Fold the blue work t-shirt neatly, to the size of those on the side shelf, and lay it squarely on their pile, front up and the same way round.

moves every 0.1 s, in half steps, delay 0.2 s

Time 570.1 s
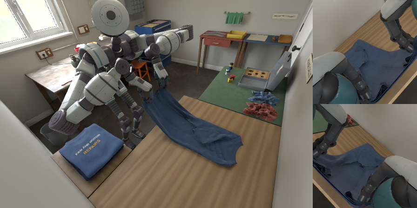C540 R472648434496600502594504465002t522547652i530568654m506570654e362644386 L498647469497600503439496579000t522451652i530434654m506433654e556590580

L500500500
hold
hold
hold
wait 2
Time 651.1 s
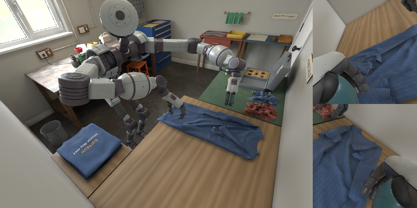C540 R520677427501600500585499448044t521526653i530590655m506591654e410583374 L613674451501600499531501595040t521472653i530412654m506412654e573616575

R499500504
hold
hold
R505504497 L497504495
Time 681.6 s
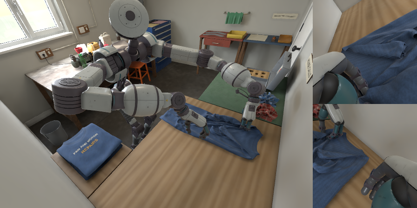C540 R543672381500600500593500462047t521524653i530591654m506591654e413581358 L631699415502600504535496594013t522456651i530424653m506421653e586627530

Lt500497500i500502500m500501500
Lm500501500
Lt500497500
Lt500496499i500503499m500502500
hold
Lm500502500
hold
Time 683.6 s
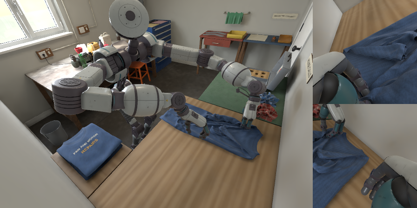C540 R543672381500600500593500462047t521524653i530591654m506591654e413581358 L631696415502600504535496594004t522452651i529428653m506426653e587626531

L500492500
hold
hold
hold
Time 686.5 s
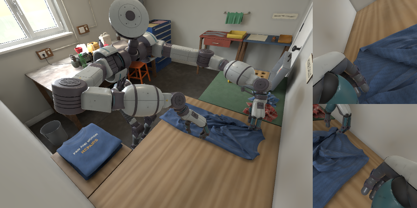C540 R543672381500600500593500462047t521524653i530591654m506591654e413581358 L639690410501600500526500597041t521472653i530411655m506411655e585624525

hold
hold
R496498505500498500500 L494494507
R495498509500496500500t500501500i500499500m500499500 L487486515t501499500i500501500m500501500e512484530
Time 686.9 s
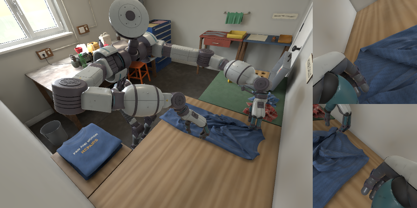C540 R543673381500600500593500462047t521524653i530591654m506591654e413581358 L639690410501600500526500597042t521473653i530411655m506411655e585624525

R492498514500492500500t500504500i500498500 L482478526
R488498520500488500500t500502500i500499500 L476470535499502502500t500498500i500502500m500502500
R484498527500486500500t500502500i500499500 L467466545t500499500i500501500
R483498531500486500500t500505499i500497500m500498500 L463460550499502502500t500498500i500502500m500502500
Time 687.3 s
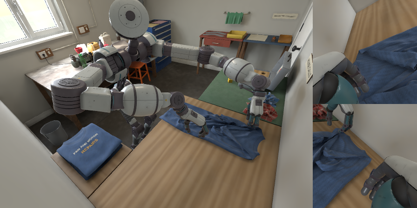C540 R542672383500600500594500466043t521527653i530590654m506591654e412581358 L636687413501600500526499597040t521472653i530412655m506411655e587621531

R483498532500484500500t500501500i500498500 L460460553i500501500
R483498532500484500500t500503500m500499500e489494501 L458460555499504502500t500498500i500502500m500502500e509474577
R480500534502484501500t500499500i500499500m500499500e487494501 L456466554t500496499i500502499
R482498534502484501500t500501500 L455468550t500499500i500501500
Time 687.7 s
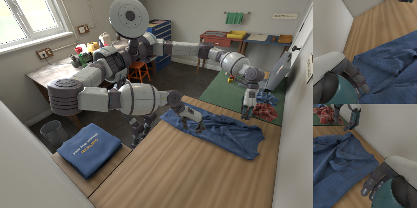C540 R539672389500600499597500477039t522529653i529588654m506589654e409582358 L629679424501600500527500596036t521470653i530414655m506413655e591618547

R481500536500482500500t500504499i500497500m500498500e488512499 L453476549501504502500m500501500
R481500536500482500500t500501500m500498500e483526495 L452476547t500500501m500501500
R480502536500482500500t500501500i500499500m500499500 L449482548501504502500t500498500i500501500m500501500
R479500538502482501500t500504500i500498500m500499500 L446484545t500499500i500502500m500501500
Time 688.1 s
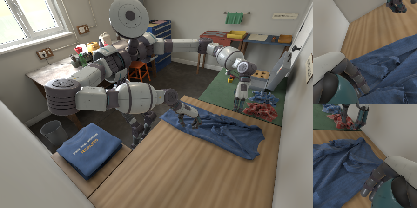C540 R535672397500600499599500489035t522532653i529586654m506588654e407582358 L620673434501600500529500596034t521469653i530415655m506415655e592613562

R478502542502482501500t500501500i500499500m500498500 L444492544502504501500e494488557
R478504542500482500500t500501500i500499500m500499500 L442496544t500499500m500501500e493486554
R478506542500480500500t500504499i500496499m500498499 L438498543501504502500m500501500e491492554
R477504545500480500500t500500501i500499500m500498500 L436498542499504502500i500501500m500501500e490498551
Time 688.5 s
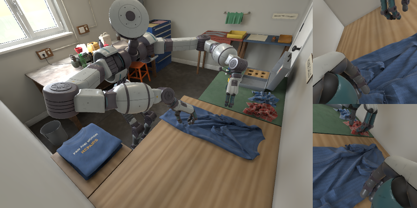C540 R530672405500600500600500502031t522533653i529584654m506586654e404585358 L608670444501600501531499595031t522468654i530417655m506416655e591611575

R476508547502478501500t499500500m500500501 L434504542499504502500m500501500e489502547
R476508549502478501500t500503499i500498500m500499500 L430504541499504502500t500499500i500501500m500501500e488498549
R476508547502478499500t500499500i501500500m500498500 L427508540501504502500m500501500e489496547
R474512549501478498500t500501500m500499500 L425510539501504502500t500498500i500501500m500501500
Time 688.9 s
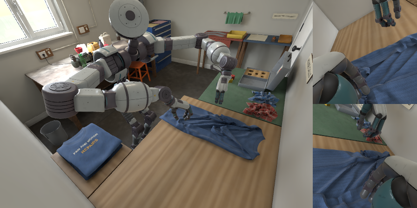C540 R526673415501600500599499517029t521534653i529582654m506585654e403585358 L595670453501600500533499594029t522467654i530418655m506417655e589610586

R476510547501478498500t500504500i500498500m500499500 L423508537499504502500m500501500
R476514549502478501500t500498500i500501500m500501500e509498498 L419510537499506502500
R478518548502478501500t500501500i500499500m500499500e515496500 L414512538
R479520546502478499500t500498500 L415512536498504501500i500501500
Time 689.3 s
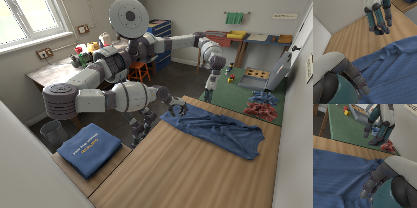C540 R521676425502600500595498532024t522537653i530581654m506583654e403586358 L580672461501600500536499593026t522465654i530419655m506418655e587610595

R477526544502480499500t500501500m500499500 L413518536497504503500
R480520540501482498500t500505499i500497499 L416514532497504503500e486504534
R483526537500482500500t500499500i500501500 L418520533499504504500e488504528
R484530533500484500500t500501500i500499500m500499500 L423526528499504502500m500501500e491508524
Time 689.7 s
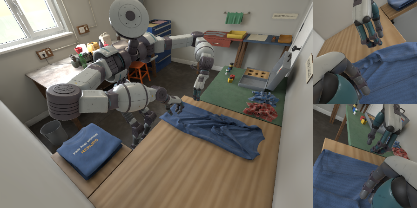C540 R517680434503600501589497546025t521536653i530581654m506582654e405587357 L562675469500600498539501592026t522465654i530419655m506419655e584611604

R488534528502488501500t500497501i500502501 L432532527499504502500e491514516
R489536524502490499500t500499500 L440538523498502501500e491516516
R491538516502492499500t500504499i500498499m500498499 L451544518498502501500e493518509
R492540512500494500500t500500501i500499500m500501500 L461552514e496522505
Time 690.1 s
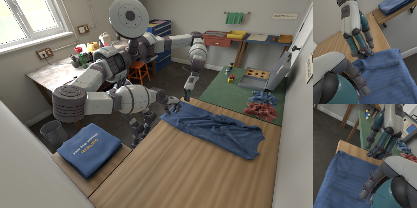C540 R514686441503600502584497555024t521536653i530581654m506582654e409589357 L547681475500600498541502591025t522465654i530420655m506419655e582613608

R498538506t500503500i500497500m500499500 L477552506499502502500e499524498
R501534502t501506499i500496500m500498500 L489550503e500520500
R500526500t500498500i500501500m500499500 L498540501
R500520500 L500528500
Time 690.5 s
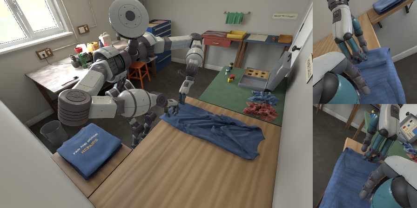C540 R513694443503600502581497558021t521538653i530579654m506581654e412594357 L540692477499600497542503591025t522465654i530420655m506420655e581617610

R498516499m500501501 L500520500
R500514500 L500516500
R501512498 L502514501
R500510500 L502510501
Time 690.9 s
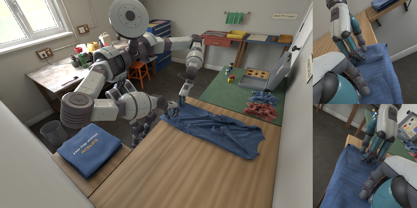C540 R513698443503600502581497558024t521536653i530580654m506581654e413597356 L540697477499600497542503591025t522465654i530420655m506420655e581620609

L500506500
Lt499499500
hold
hold
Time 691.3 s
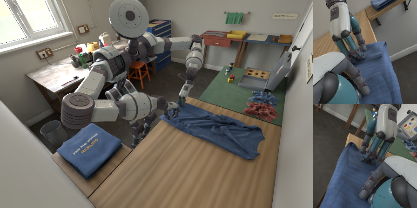C540 R513699443503600502581497558024t521536653i530580654m506580655e413599356 L540699477499600497542503591025t522465654i530420655m506420655e581620609

Rt500499501 L500506500t499499499
hold
Rt501498501 L502508501
Rm500500499
R499506498 L500508500
R497506497500498500500 L496508501
R495506496500496500500 L493508504
R493506494502494501500t501497500m500500501e490502499 L490508507i501500500
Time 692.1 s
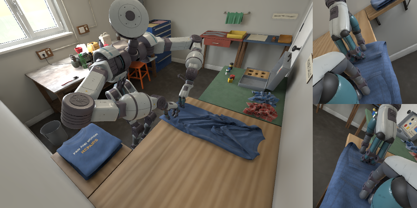C540 R513699443503600502581497558023t521537653i530580654m506580654e413599356 L540699477499600497542503591025t521465653i530419655m506419654e581621609

R491504493502494501500t501496500e482506497 L487508511t502499501
R490504493500492500500t500495500e485510500 L482506512499502502500t503500501
R487504494500490500500t500494501e485510500 L480506513t504501501
R488504492500492500500e484506500 L480506513499502502500m499500500
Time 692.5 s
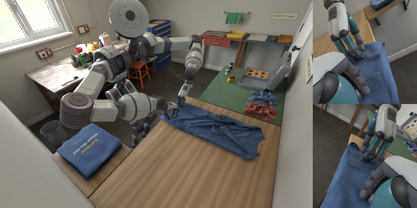C540 R512699442503600502579497561022t522538653i530580654m506581655e412598356 L539699479499600497542503591023t519463652i530420655m506420654e581621610

R488504492500492500500t500497501m500499500e482508499 L482506514500502500500t504502501
R488504492500492500500t500501500i500498500m500498499e484506500 L482506514500502500500i499500500
R488504492502490501500t500506499i500495499m500497499e482508499 L482506514t504503501
R489504495502490501500t500506499m500497499e485512500 L482506514499502502500m501500500
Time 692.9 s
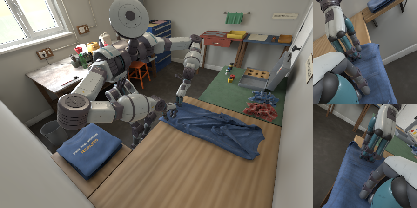C540 R509699441503600502575497566024t522536653i530580654m506581655e409600356 L535699481499600497543503590023t520463653i530419655m505420654e580621611

R491504495500492500500e485516500 L484508512t504504501
R491504495500494500500t500499500i500499500e485514500 L487508511i500501500
R493502496500496500500t501497501i500500501e489510501 L490506507
R495502496499496502500t500495501i500501500 L492506506t504505501
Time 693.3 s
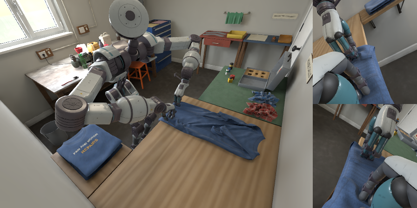C540 R507700440503600503571496570013t521544651i530576654m506578654e405602356 L532699483499600496544503590023t521463653i529419655m506420654e579621613

Ri500501500
Rt500495501 Lt504505501
hold
Rm500499501 Li501500500
